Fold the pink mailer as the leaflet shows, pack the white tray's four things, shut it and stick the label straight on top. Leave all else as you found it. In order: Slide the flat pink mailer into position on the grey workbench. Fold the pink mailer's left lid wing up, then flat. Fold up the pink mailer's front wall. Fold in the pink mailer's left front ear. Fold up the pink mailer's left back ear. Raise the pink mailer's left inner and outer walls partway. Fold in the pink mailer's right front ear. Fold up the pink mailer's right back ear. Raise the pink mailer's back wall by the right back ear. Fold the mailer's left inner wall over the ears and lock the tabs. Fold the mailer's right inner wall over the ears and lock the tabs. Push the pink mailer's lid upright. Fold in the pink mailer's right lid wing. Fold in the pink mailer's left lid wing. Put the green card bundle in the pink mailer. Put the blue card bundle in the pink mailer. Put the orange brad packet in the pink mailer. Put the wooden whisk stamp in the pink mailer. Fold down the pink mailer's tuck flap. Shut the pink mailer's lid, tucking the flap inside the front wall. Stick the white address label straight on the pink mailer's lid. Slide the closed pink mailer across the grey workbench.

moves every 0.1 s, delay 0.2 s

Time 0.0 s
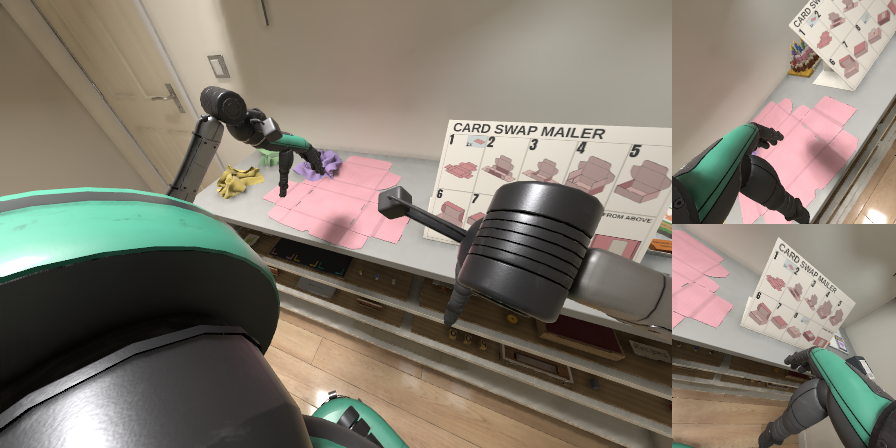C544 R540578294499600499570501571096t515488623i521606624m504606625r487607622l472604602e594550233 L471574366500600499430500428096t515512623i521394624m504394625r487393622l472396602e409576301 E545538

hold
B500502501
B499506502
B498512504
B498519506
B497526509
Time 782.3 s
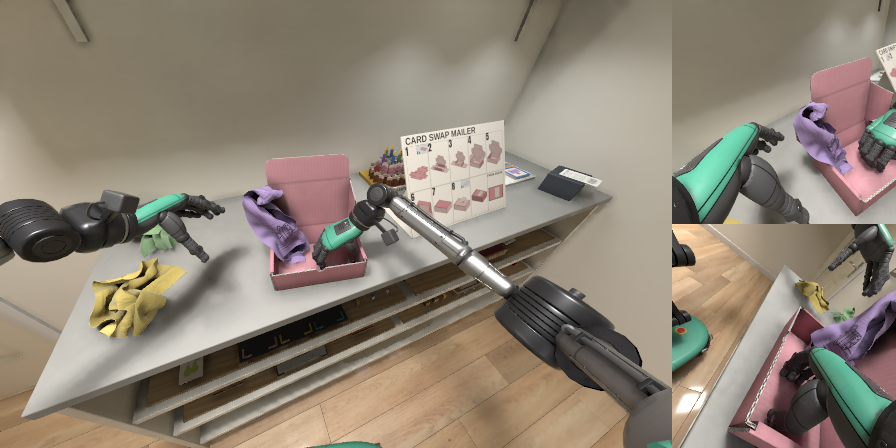C541 R501619346499600500402500479050t515514624i521579625m504579625r488580622l472582609e575577289 L436581336547585523507523403096t515512623i521396625m504394626r488397623l472400605e373549227 E494533

L495504519499496493500t500485501i500511500m500511500r500510499l500505502
L493506531498494489500t500489500i500506499m500512500r500511500l500503501
Rt498501500 L490507539497492486500t500498500i500504498m500511500r500504500l500503501
L489508543497491484500t500498500m500505500r500505500
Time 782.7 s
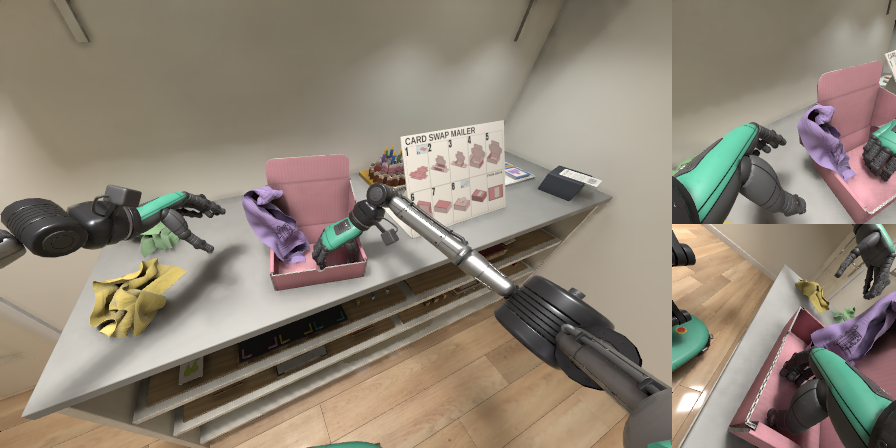C541 R501619346500600501402500479049t515515625i521579626m504579625r488580622l472582609e575577290 L435582342553581524514520403075t515497625i521408626m504405625r488406622l472406607e375555231 E494533

L488508544497490484500t500498500i500499500m499500500
L489508544497490484500t501484500i500506501m500501500
L489509544497490484500t500499500i500503500m500502500
Rt499501499 L495510541497492486500t500490500i500507500m500505500e519514528
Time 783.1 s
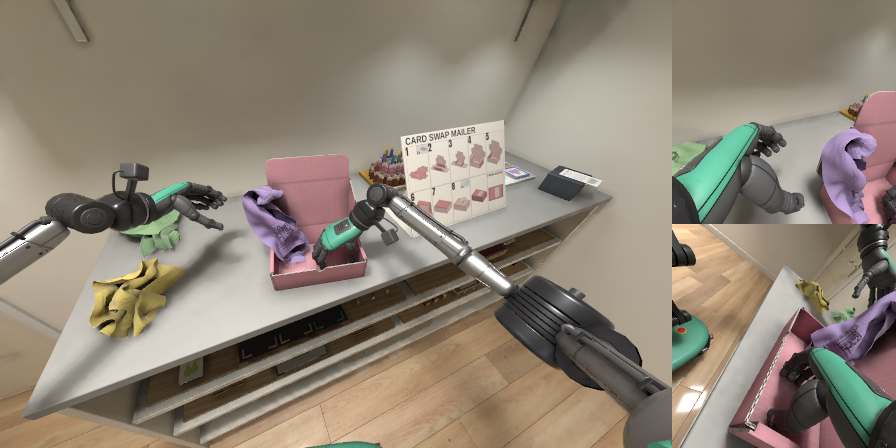C541 R501619346500600500402500479050t515515625i521579626m504579625r488580622l472582609e575577290 L431584359567569528530511405067t515492625i521410626m504410625r488411622l473409608e382566242 E494533

Ri500503500 L503510535498494488500t500507500i500499500m500501500l500501501
L515510526499498493500i500499500
L525511516500502497500
Rt499502500 L528508506500505500500
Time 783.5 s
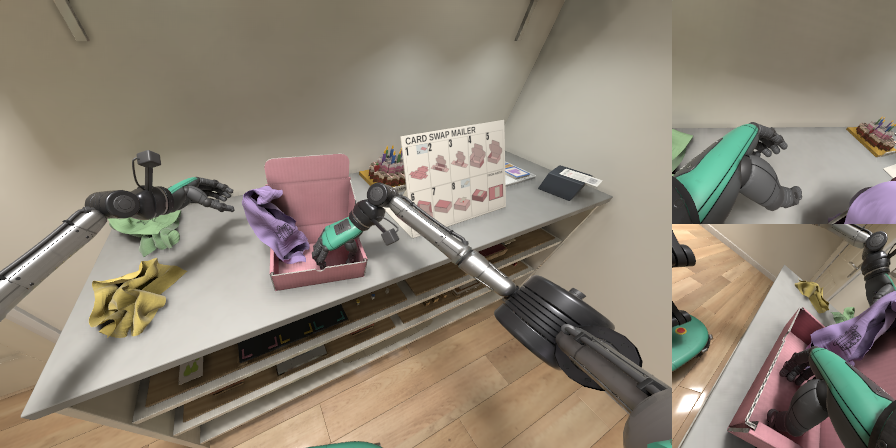C541 R501619346499600500402499479050t515514624i521579625m504579625r488580622l472582609e575577289 L433587373575558531537502407065t515492625i521413626m504412625r488411622l472410609e390571253 E494533

L525506497500506500500l500499500
L521503489500507500500
L518502483500508500500
L517500482500506500500
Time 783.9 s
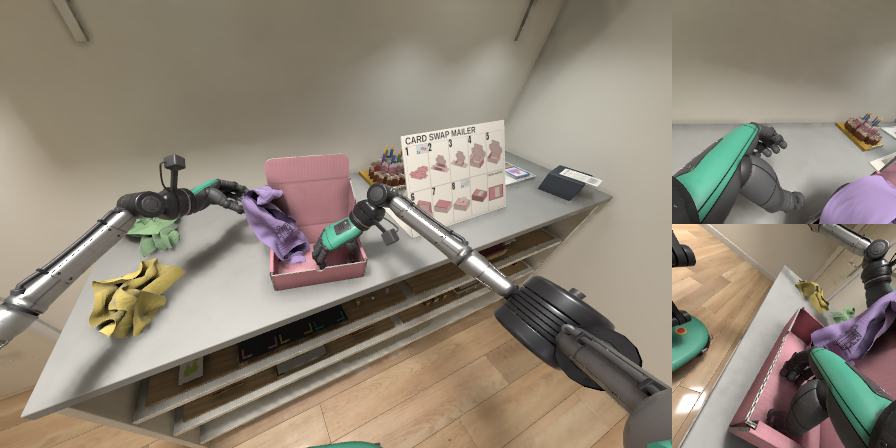C541 R501619346499600500402499479050t515514624i521579625m504579625r488580622l472582609e575577289 L443590372578557525529502404068t515495625i521412626m504412625r488411622l472409609e393574255 E494533

Rt499502501 L519499482
L521498486t500501499
L522498491
L516499497
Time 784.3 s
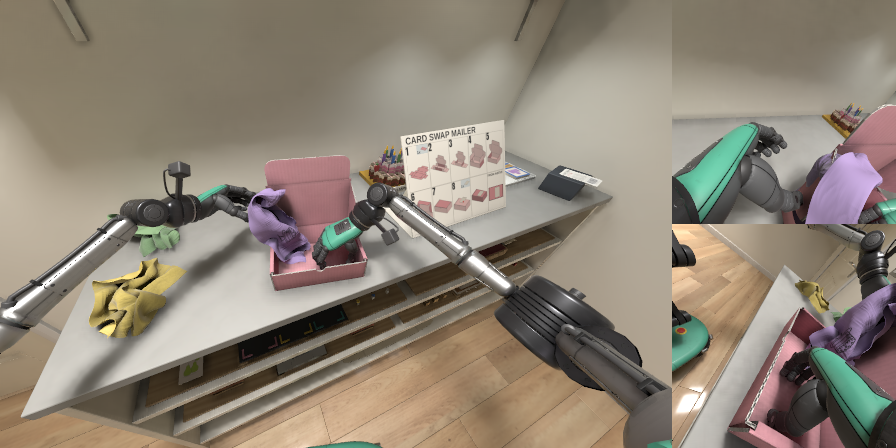C541 R501619346500600500402500479050t515514624i521579625m504579625r488580622l472582609e575577289 L451589364579557521524502403065t514493625i521412626m504412625r488411622l472410609e391574251 E494533

L508500500t502503500
Ri500502501
hold
Lt502502500
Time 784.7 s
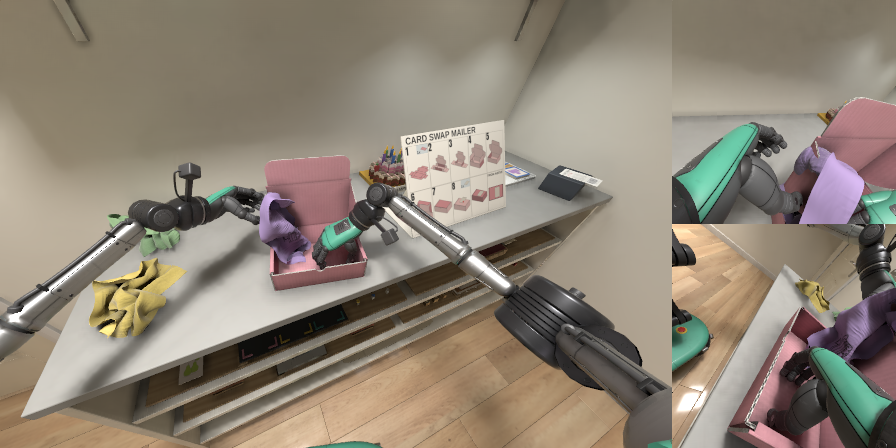C541 R501619346500600500402500479050t515515625i521579625m504579625r488580622l472582609e575577289 L455588363579557521524502403067t514494624i521412626m504412625r488411622l472410609e391575251 E494533

Lt502502500
L501501502t503502500
Rt500502499 L509500506499501500500
L519499511
L522499517500501500500t502500500
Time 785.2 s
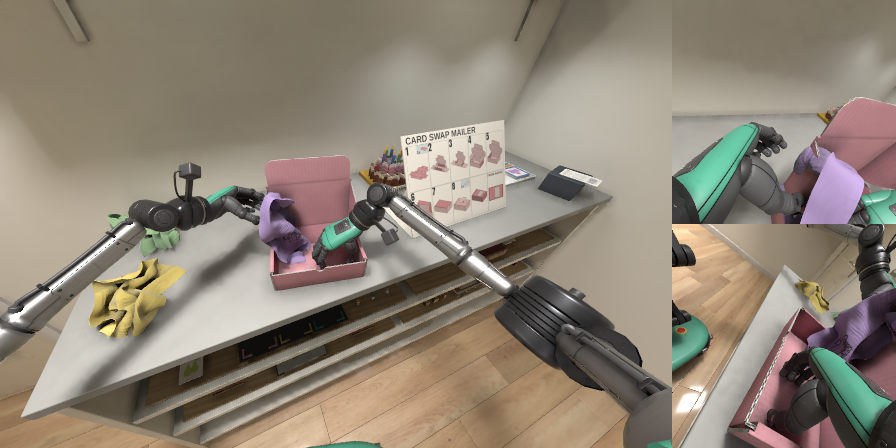C541 R501619346499600500402499479050t515514625i521579626m504579625r488580622l472582609e575577290 L457588364579557520523502403068t515496624i521412626m504412625r488411622l472410609e392575252 E494533

Rt500503500 L520499519
L512500514
L505501507
Rt500503500i499503500 Lt502498501
